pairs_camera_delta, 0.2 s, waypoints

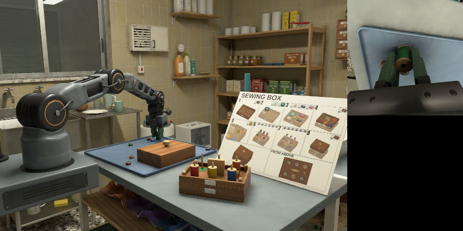R -80 96 1507, 6 97 24, 89 6 -45, 25. Base. Camera 381, -2 -99 -17

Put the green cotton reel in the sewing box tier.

position x=+0 y=-11 z=-2 grip=-3 | base forward=+0 left=+0 turn_left=+0.0
